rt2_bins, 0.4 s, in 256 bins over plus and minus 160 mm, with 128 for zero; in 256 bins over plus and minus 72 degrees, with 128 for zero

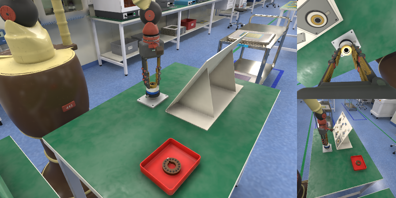R 455 283 96, 0 0 -100, -48 -88 0, 38. Camera 908 -298 486, -53 65 -55, 78 62 -3

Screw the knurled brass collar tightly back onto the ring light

0 128 128 128 128 128 44 203
